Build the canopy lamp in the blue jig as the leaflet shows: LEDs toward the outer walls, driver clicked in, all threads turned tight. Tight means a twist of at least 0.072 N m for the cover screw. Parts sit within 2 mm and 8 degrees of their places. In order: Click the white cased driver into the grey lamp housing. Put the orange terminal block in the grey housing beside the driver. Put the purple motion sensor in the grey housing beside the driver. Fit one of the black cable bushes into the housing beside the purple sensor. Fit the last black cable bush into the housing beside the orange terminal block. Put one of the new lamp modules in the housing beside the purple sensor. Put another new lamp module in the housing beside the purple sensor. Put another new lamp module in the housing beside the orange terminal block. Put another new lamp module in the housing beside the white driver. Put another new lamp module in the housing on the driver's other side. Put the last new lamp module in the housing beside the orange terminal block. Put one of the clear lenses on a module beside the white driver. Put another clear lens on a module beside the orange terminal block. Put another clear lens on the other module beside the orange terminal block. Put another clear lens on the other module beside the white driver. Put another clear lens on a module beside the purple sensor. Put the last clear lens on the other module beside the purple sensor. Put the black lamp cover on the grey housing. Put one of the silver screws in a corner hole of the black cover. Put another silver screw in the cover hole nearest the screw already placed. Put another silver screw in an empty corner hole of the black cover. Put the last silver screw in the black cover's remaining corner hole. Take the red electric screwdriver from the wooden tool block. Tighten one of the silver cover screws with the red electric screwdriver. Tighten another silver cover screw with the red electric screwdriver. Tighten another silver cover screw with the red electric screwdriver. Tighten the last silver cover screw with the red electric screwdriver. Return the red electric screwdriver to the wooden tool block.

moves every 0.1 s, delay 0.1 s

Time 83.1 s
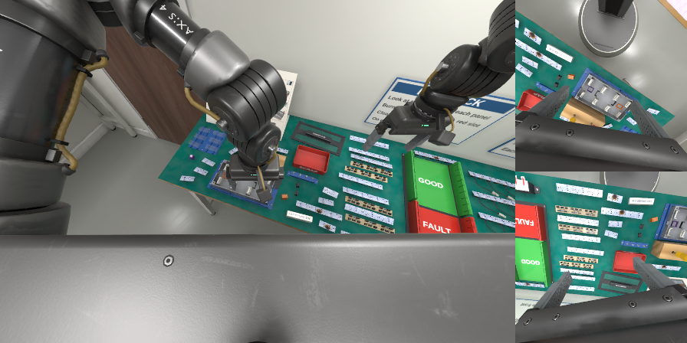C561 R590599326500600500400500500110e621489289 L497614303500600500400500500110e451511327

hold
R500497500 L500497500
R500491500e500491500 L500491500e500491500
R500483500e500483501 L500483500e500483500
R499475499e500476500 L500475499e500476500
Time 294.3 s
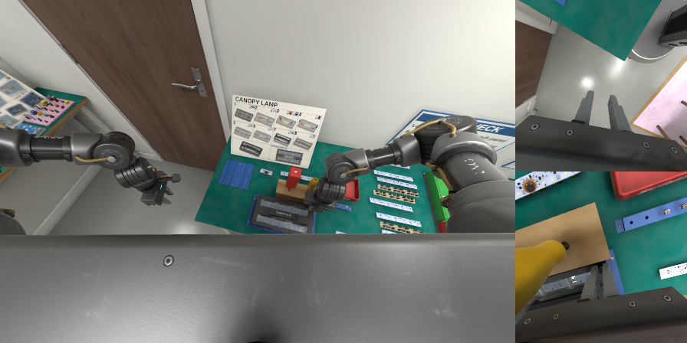C561 R558684308500600500595500468008e610581317 L411663312500600500501500400027e360562300

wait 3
R500501500
R500503500500500500513
hold
hold
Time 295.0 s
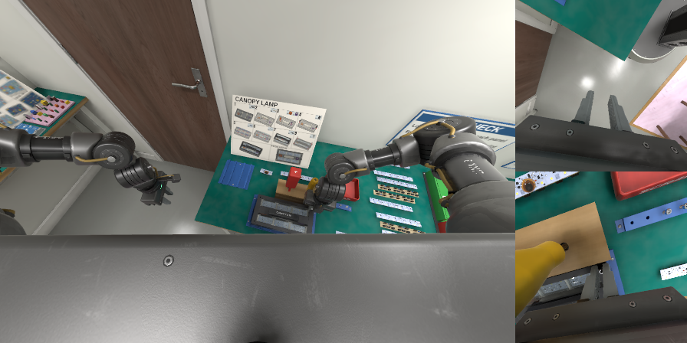C561 R558685308500600500595500468008e610582317 L411663312500600500501500400027e360562300

hold
R500498500
R500488500
R503477498
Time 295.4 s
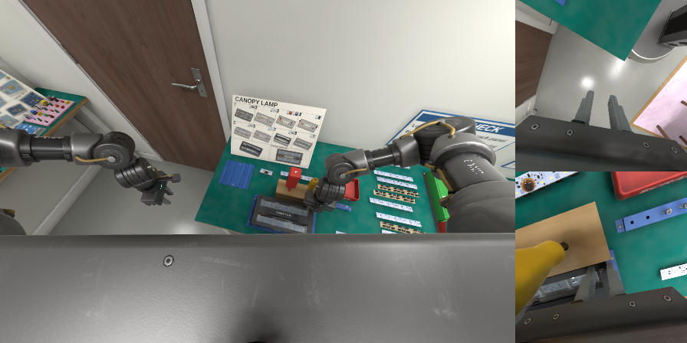C561 R558684308500600500595500468021e610582317 L411663312500600500501500400027e360562300

R515478493
R528486488500501500503
R535494488500505500500
R533497493500511500500
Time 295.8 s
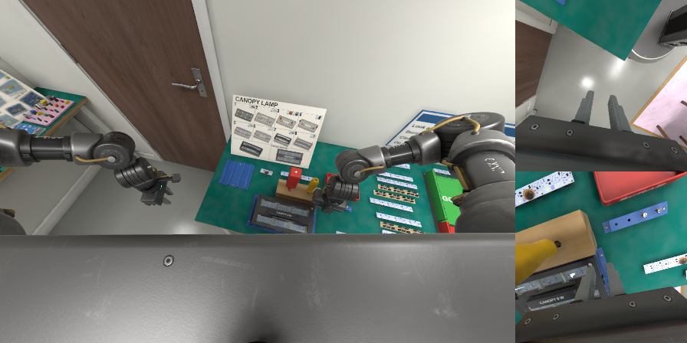C561 R566676305500600500594500467022e617576315 L411663312500600500500500400027e360562300

R528499499499522500500e527491481
R522500504500531500500e520492485
R519501508500536500500
R518502509500537500500
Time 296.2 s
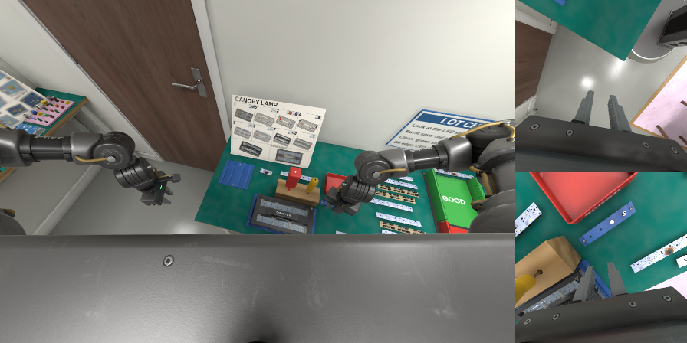C561 R576676305500600500578500438024e628573307 L411663312500600500501500400027e360561300

R519502510500537500500
R520502510500538500500
R520502510500537500500
R519502510500536500500e510496489
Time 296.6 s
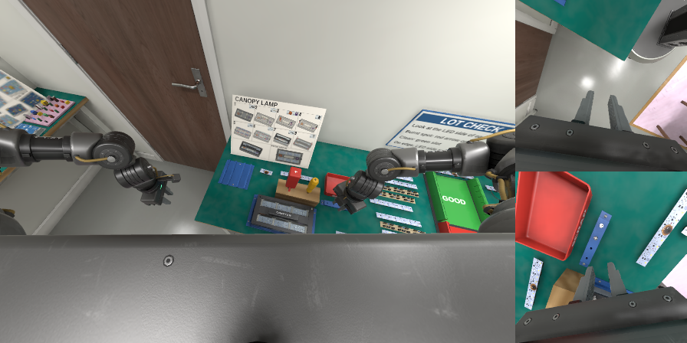C561 R584677309500600500535500406024e633572301 L411663312500600500501500400027e360561300

R519502510500537500500e509496490
R518503509500535500500e508497491
R515506507500527500500
R509509505500517500500
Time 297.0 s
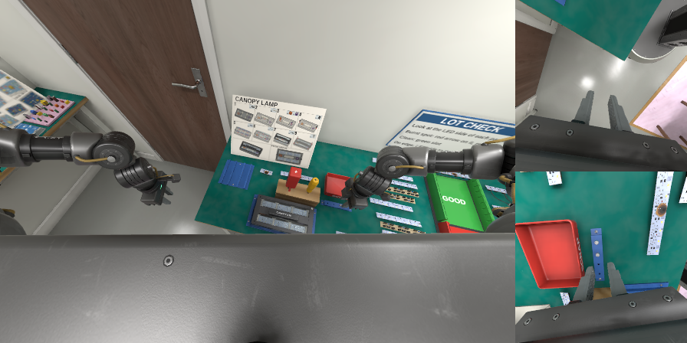C561 R592678312500600500486500401024e638570297 L411663312500600500500500400027e360561300

R504508502500508500500
R501505501
hold
hold
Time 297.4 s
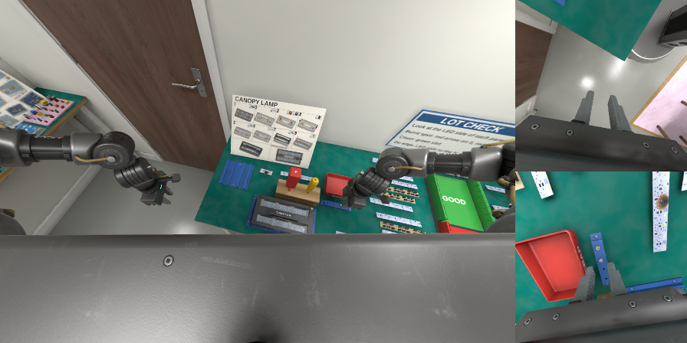C561 R593681313500600500475500403024e638572295 L411663312500600500500500400027e360561300

hold
R501508499
R502516499
R501523499
R500522500
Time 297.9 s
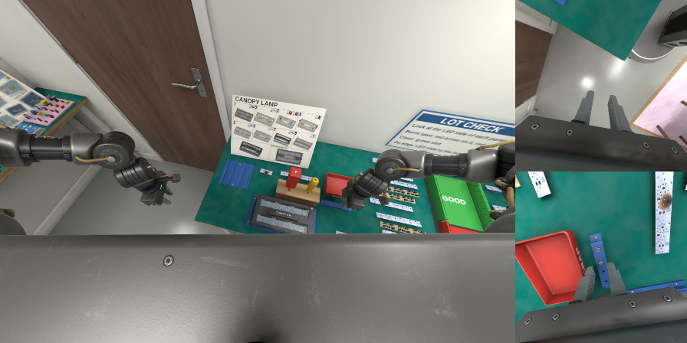C561 R594684313500600500476500403024e637574295 L411663312500600500501500400027e360561300

R500516500
R500508500
hold
hold
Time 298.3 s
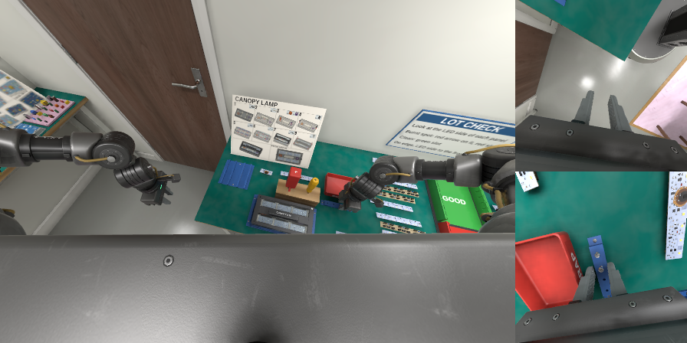C561 R594691313500600500476500403024e635578296 L411663312500600500500500400027e360561300

hold
R501500500500501500476
hold
R500500500
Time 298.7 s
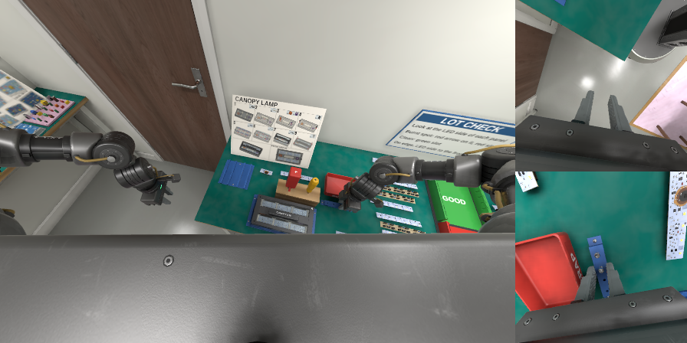C561 R594691313500600500475500403013e636578296 L411663312500600500501500400027e360561300

hold
hold
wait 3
R500492500
R499483499
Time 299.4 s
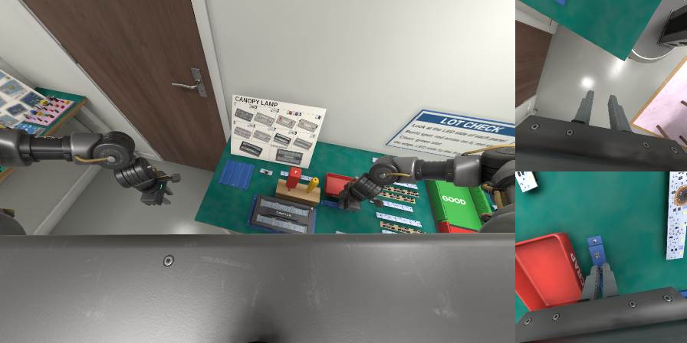C561 R594691313500600500475500403008e636578296 L411663312500600500501500400027e360561300

R496471496
R489466491e505482502
R477474481e499490507
R466486472e488504514
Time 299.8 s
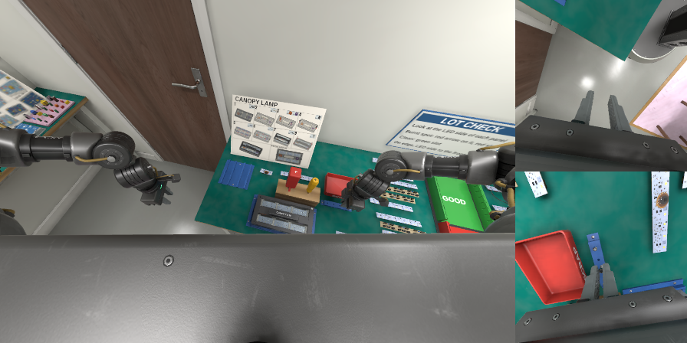C561 R592681312500600500475500403008e638573295 L411663312500600500501500400027e360561300

R460495466e480515518
R457498466e473519523
R455499469e463521529
R453499474
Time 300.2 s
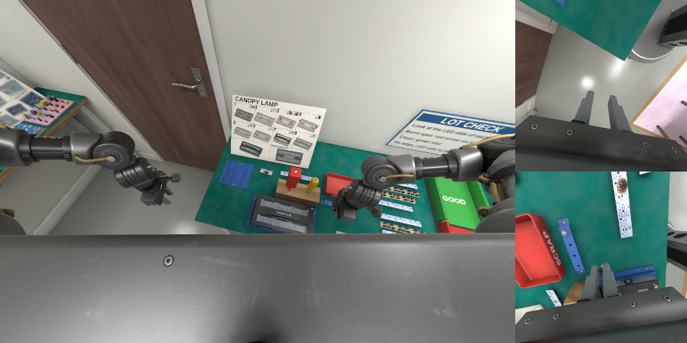C561 R577677299500600500475500403008e631577302 L411662312500600500500500400027e360561300

R451498480
R449498486
R448499493
R446499498e426509529
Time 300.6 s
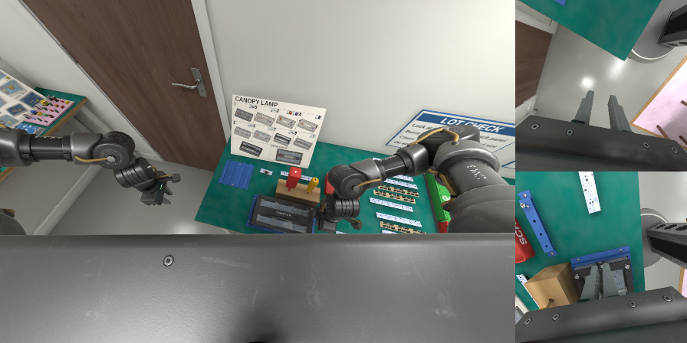C561 R557676291500600500475500403008e610585316 L411662312500600500500500400027e360561300

R446499502e424497528
R445499504e426492523
R444499505
R443498505e436492509
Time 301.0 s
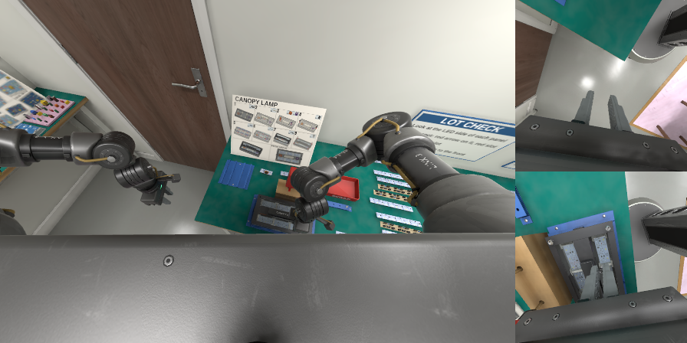C561 R535676291500600500475500403008e580586327 L411663312500600500501500400027e360561300

R443498505e436487506
R445499505e442490501
R444499505
R447500505
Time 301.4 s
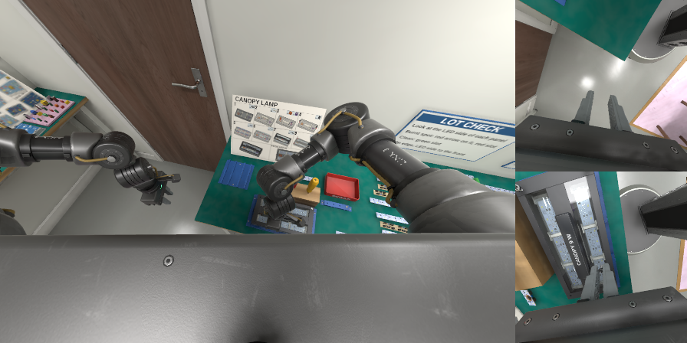C561 R512676293500600500475500403008e554582330 L411663312500600500501500400027e360561300

R462505503
R480511501
R493510501
R499505501
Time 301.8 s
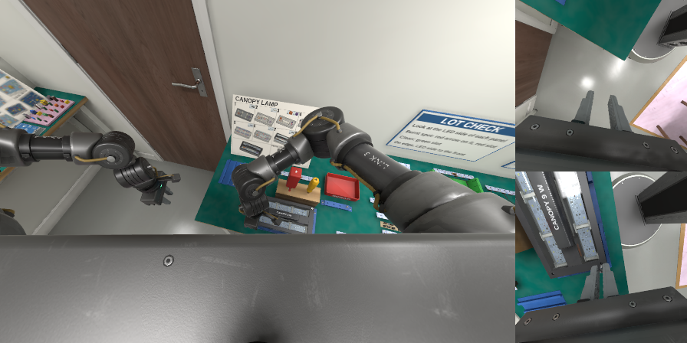C561 R496677295500600500475500403008e541584327 L411662312500600500500500400027e360561300

hold
hold
hold
R501503499
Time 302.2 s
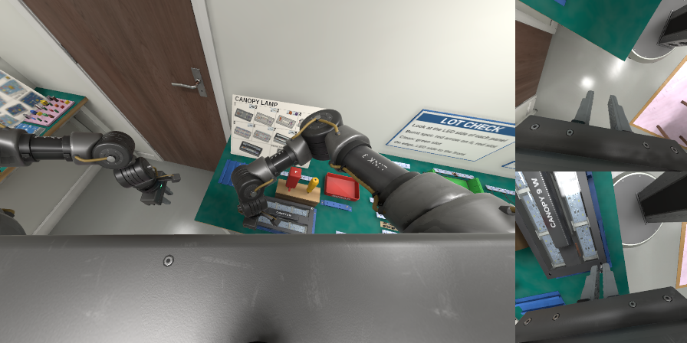C561 R495679295500600500475500403008e541585326 L411662312500600500501500400027e360561300

R502507500
R502508500
R501507500
R500507500
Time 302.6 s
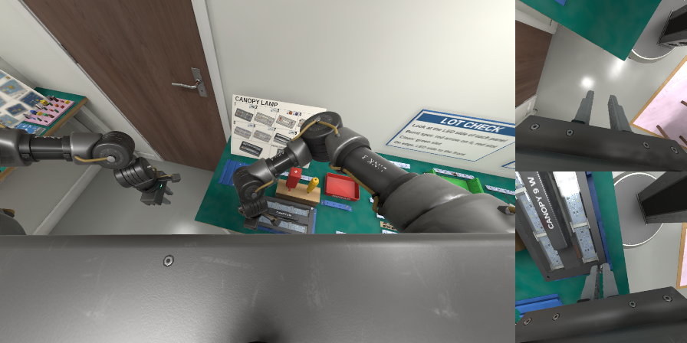C561 R496681295500600500475500403008e542586326 L411662312500600500500500400027e360561300

R499507500
hold
R500504500
hold
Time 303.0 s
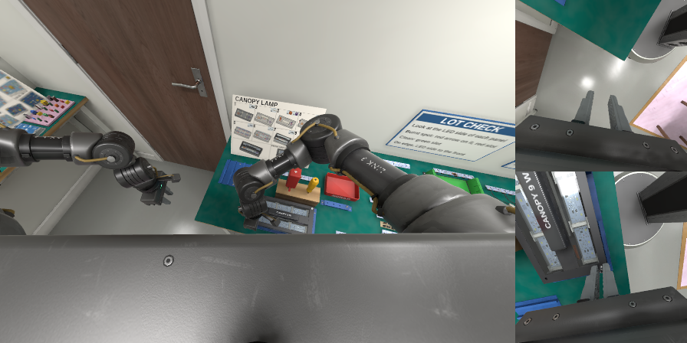C561 R495683295500600500475500403008e542588325 L411662312500600500501500400027e360561300

R501504499500500500500
hold
hold
R501501500
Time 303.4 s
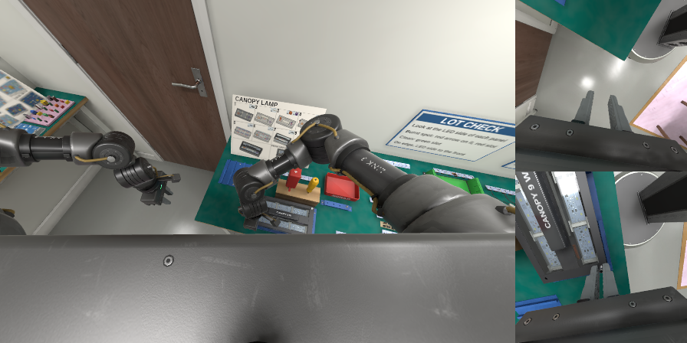C561 R495683295500600500475500403008e542588325 L411662312500600500501500400027e360561300

R501500500
R500499499
hold
R499501499
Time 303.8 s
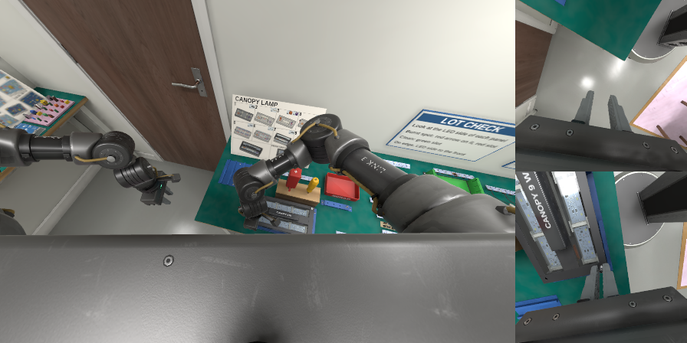C561 R495682295500600500475500403008e542588325 L411662312500600500500500400027e360561300

R500502500
R500503500
hold
R500504500
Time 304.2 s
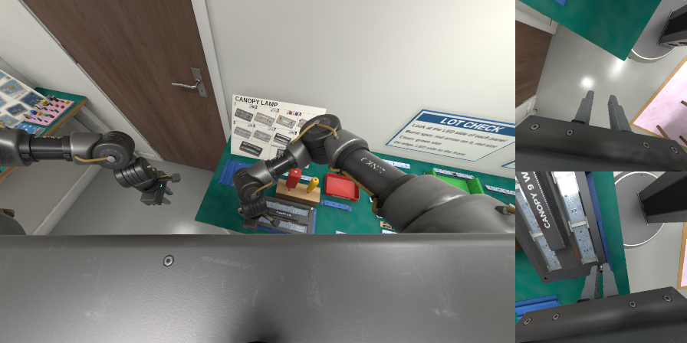C561 R495683295500600500475500403008e541588325 L411662312500600500501500400027e360561300

hold
hold
hold
hold
R501501500
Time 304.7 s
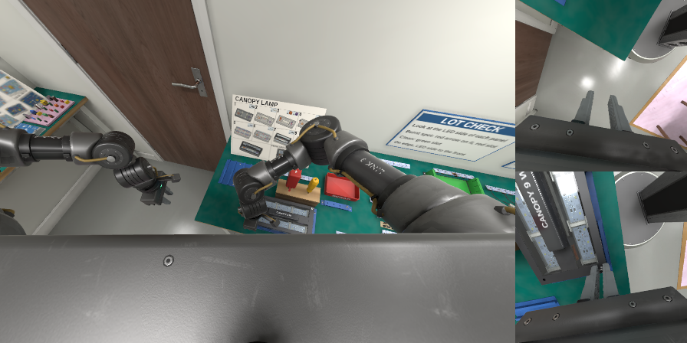C561 R495684295500600500475500403008e542588325 L411662312500600500500500400027e360561300

R501502500500500500513
hold
R500501500
hold
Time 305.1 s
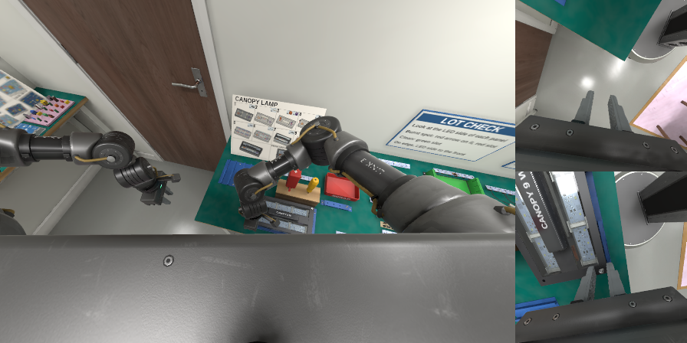C561 R495684295500600500475500403021e542589324 L411662312500600500501500400027e360561300

R500498499
R500486500e496488504
R503476500
R521481498500500500503
R541492496
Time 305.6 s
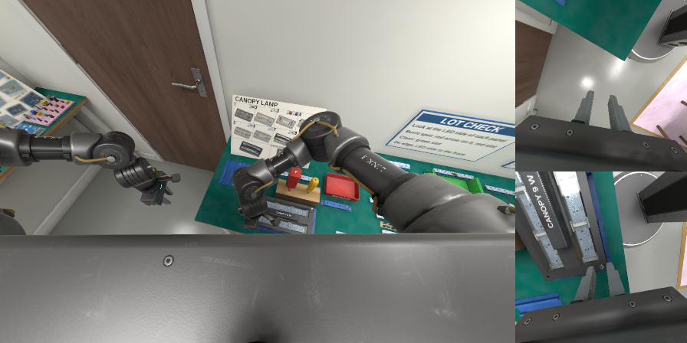C561 R495680295500600500475500403021e541585326 L411663312500600500501500400027e360561300

R553500494
R555501494e545500506
R555501494
R553500495
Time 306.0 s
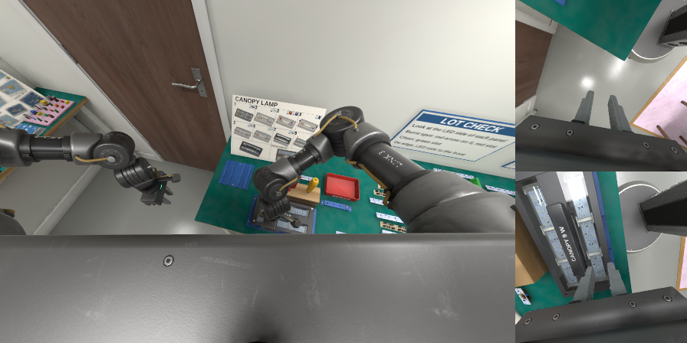C561 R514678292500600500475500403024e557585329 L411662312500600500500500400027e360561300

R552500494
R553501494
R554501494
R554501495e569502479
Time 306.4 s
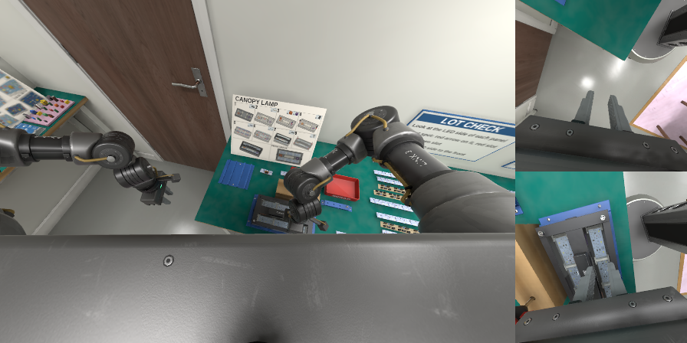C561 R536677290500600500475500403024e579584328 L411662312500600500500500400027e360561300

R553501497e572500472
R552501500
R551501504
R549500509
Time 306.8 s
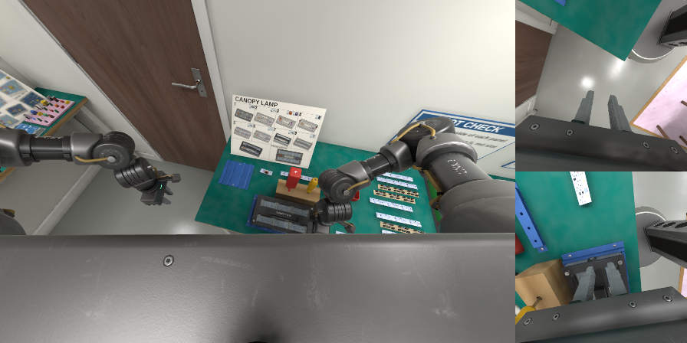C561 R557678289500600500475500403024e607584318 L411663312500600500501500400027e360561300

R547501515
R545501520
R544501526
R543500530e528478476
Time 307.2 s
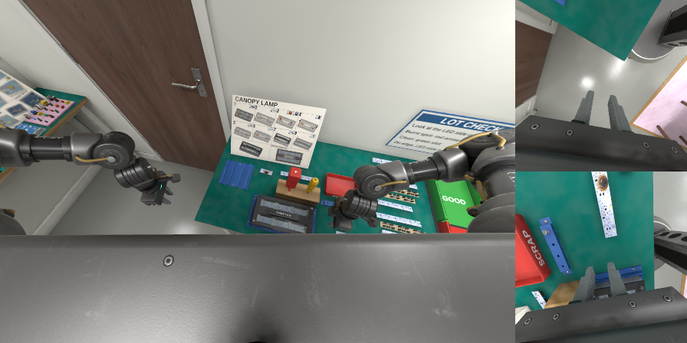C561 R577679294500600500475500403024e630577303 L411663312500600500501500400027e360561300

R542500532e520480482
R540501532
R533503526
R523505518
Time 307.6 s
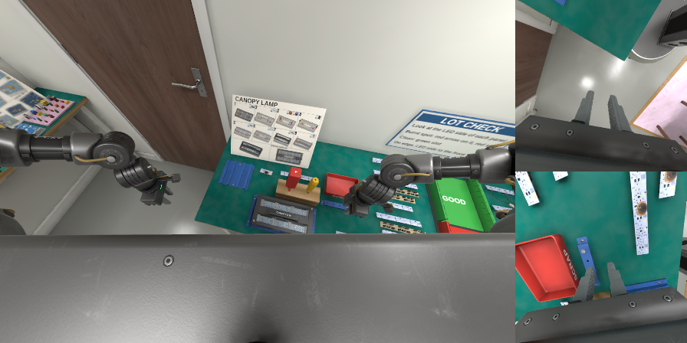C561 R594679307500600500475500403024e640569294 L411663312500600500500500400027e360561300

R512504509
R504503503
R500502500
R499501500
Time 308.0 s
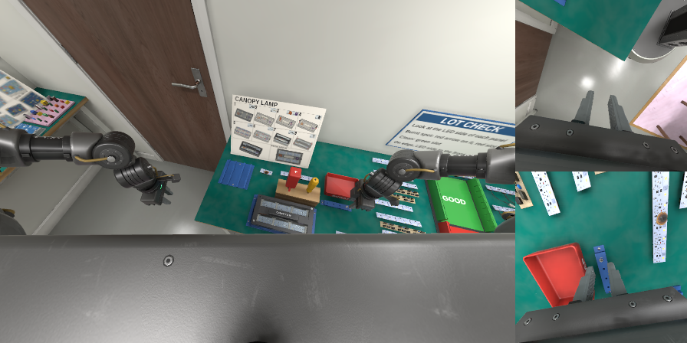C561 R600680312500600500475500403024e641568292 L411662312500600500501500400027e360561300

hold
hold
R501508499
R501516499
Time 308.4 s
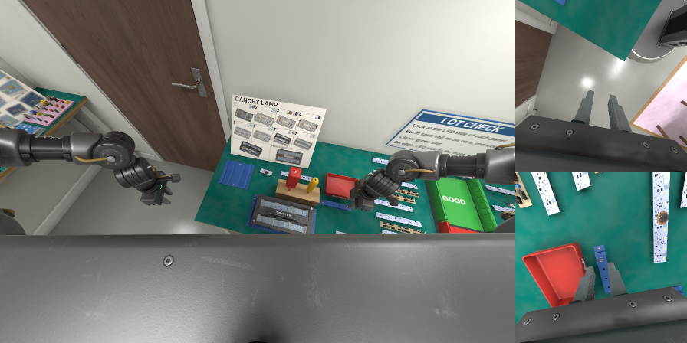C561 R600681312500600500475500403024e641568293 L411662312500600500501500400027e360561300

R501523499
R500523500
R500516500
R500507500
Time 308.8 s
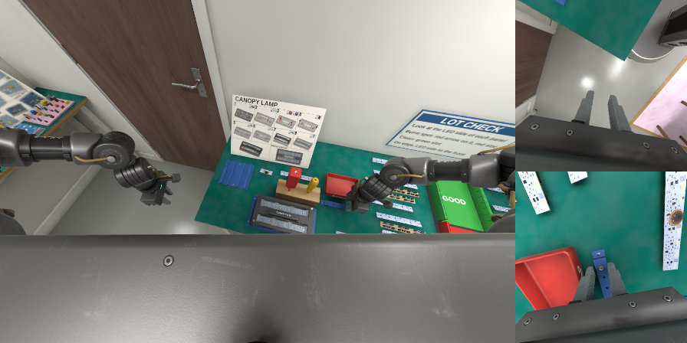C561 R600690311500600500475500403024e639573293 L411662312500600500500500400027e360561300

R500502500
hold
hold
R500500500500500500476
hold
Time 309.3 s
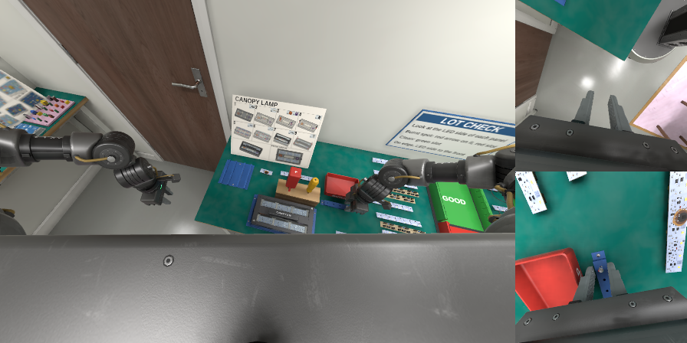C561 R600691312500600500475500403024e638574294 L411662312500600500501500400027e360561300

hold
hold
hold
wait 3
R500492500
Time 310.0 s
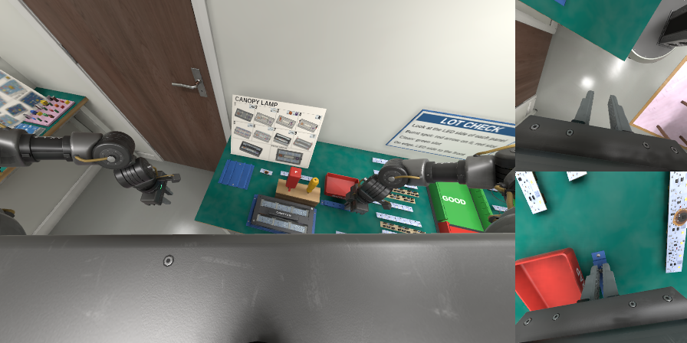C561 R600691311500600500475500403008e638575294 L411662312500600500501500400027e360561300

R499483499e504488500
R493470492e507482498
R485464482e507482497
R472471474
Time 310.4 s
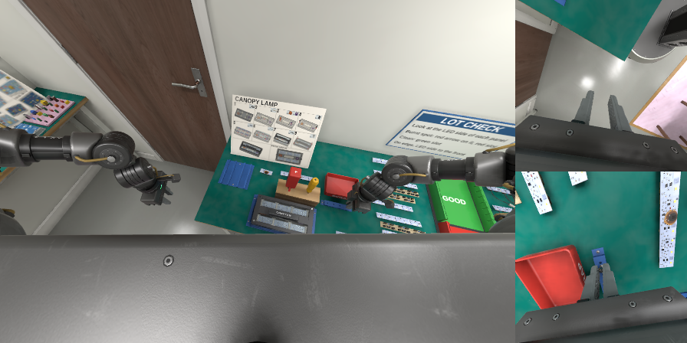C561 R599684310500600500475500403008e640570293 L411662312500600500501500400027e360561300

R463484469
R456493468
R454496470
R452497476e459519538
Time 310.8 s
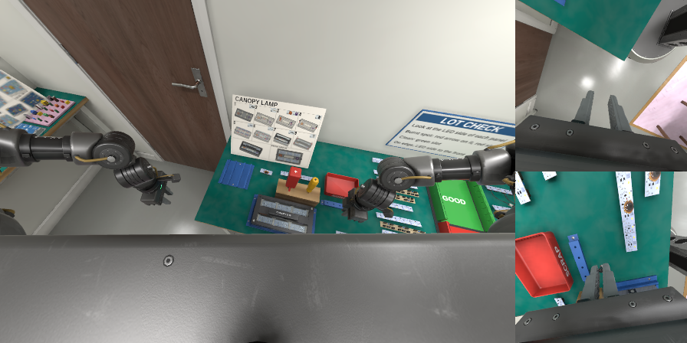C561 R586676299500600500475500403008e637571297 L411662312500600500501500400027e360561300

R450497482
R449497491
R448499498
R445499506
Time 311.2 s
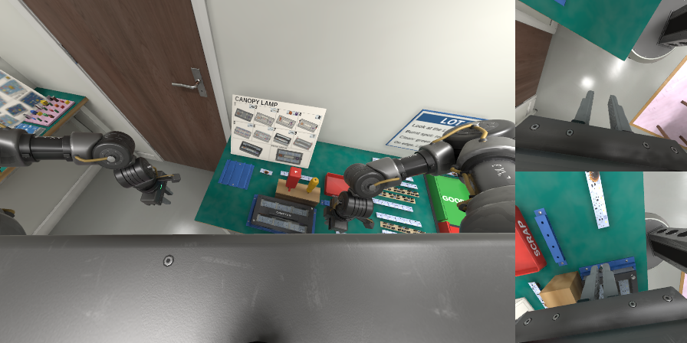C561 R566675292500600500475500403008e619578313 L411662312500600500501500400027e360561300

R445499511
R445499514e433501525
R445500514e437498520
R445499514
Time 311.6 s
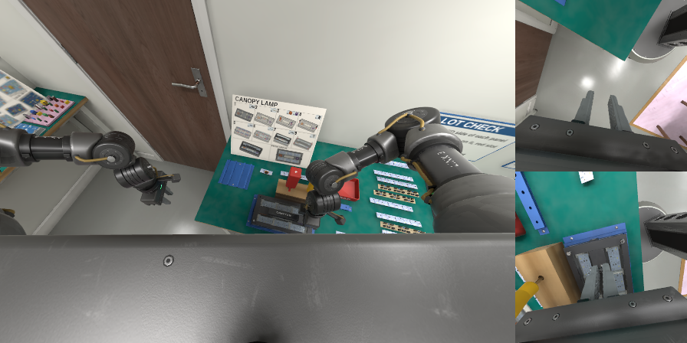C561 R544674295500600500475500403008e591582326 L411662312500600500500500400027e360561300

R445499514
R447500515
R450501517
R457502522
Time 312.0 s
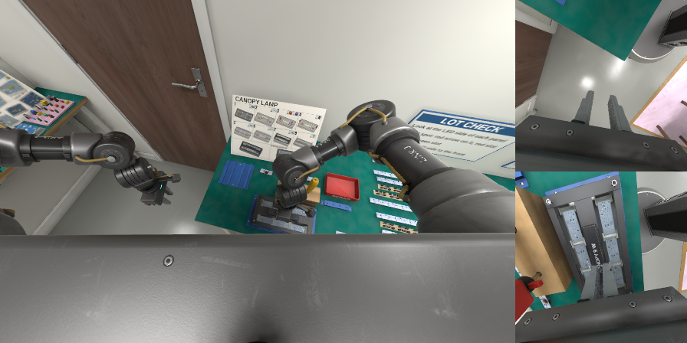C561 R521675301500600500475500403008e569581330 L411663312500600500501500400027e360561300

R465504526
R474506530
R481508532e486497500
R488507530
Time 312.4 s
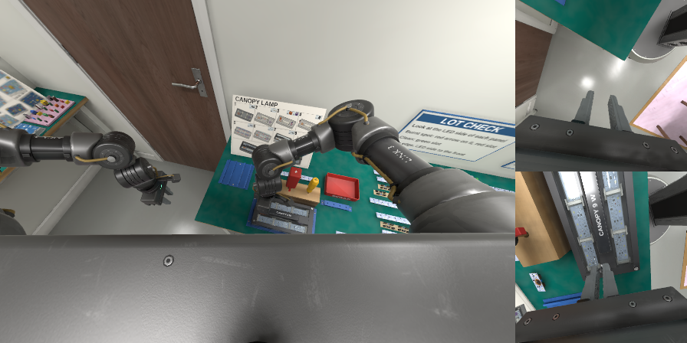C561 R506676311500600500475500403008e557581330 L411663312500600500500500400027e360561300

R493506524
R497504514
R499502506
hold
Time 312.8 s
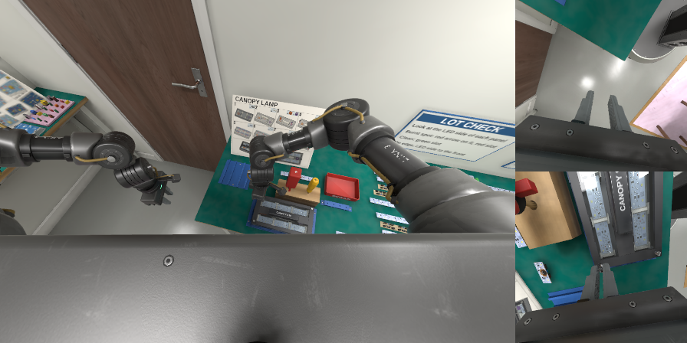C561 R502679321500600500475500403008e555580330 L411663312500600500500500400027e360561300

R500500501
hold
hold
hold
R500503500
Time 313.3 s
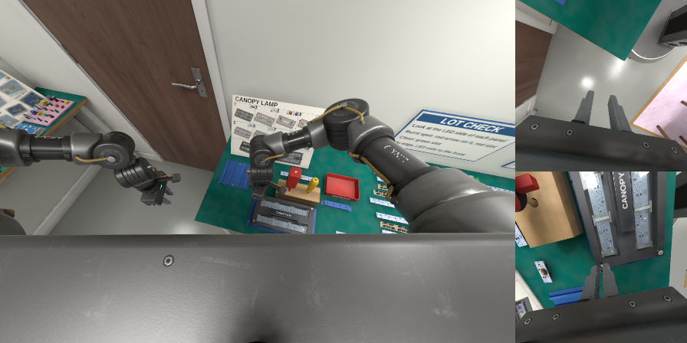C561 R502679322500600500475500403008e555580330 L411663312500600500501500400027e360561300

R499506500
R499508500
R499507500
R500507500
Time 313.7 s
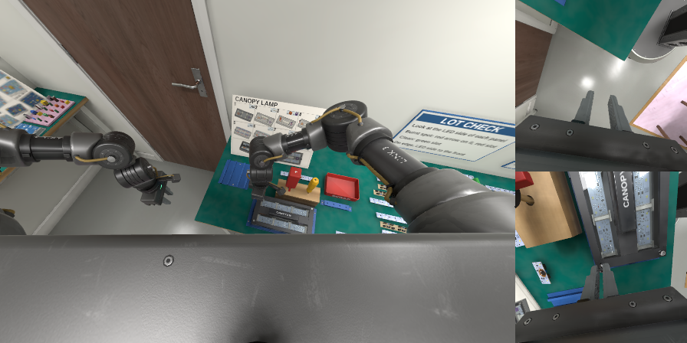C561 R502681322500600500475500403008e554582330 L411663312500600500501500400027e360561300

R500507500
hold
hold
R500500500
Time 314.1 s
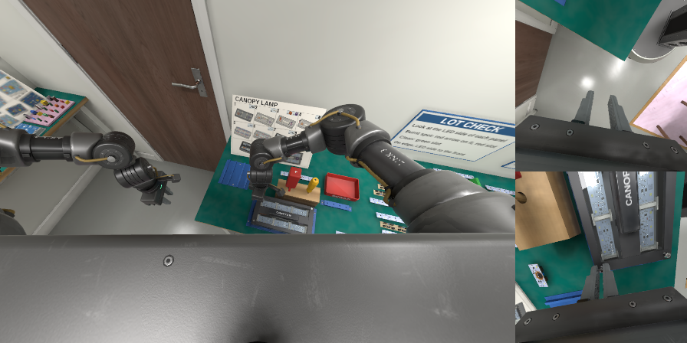C561 R502684322500600500475500403008e554583329 L411663312500600500501500400027e360561300

hold
hold
R500501500
R500503500500500500513
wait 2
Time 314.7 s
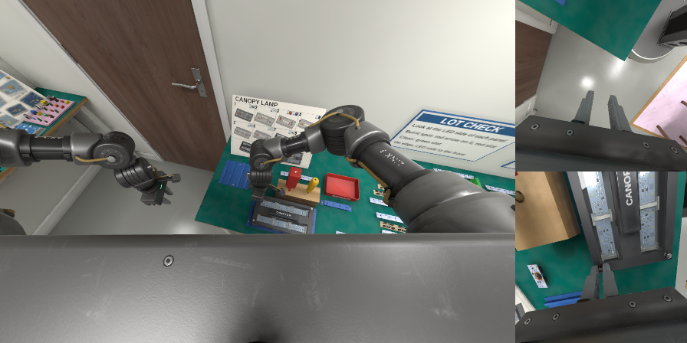C561 R502684322500600500475500403008e554584329 L411663312500600500501500400027e360561300

hold
R500498500500500500540
R500485500500500500540
R499469500500500500529
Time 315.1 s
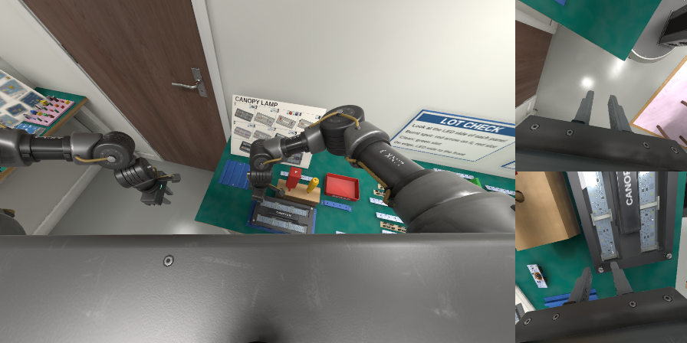C561 R502684322500600500475500403042e554584329 L411663312500600500501500400027e360561300

R498455501e501469511
R498448503500498500500e500461512
R498451509500490501500
R499459514500480503500
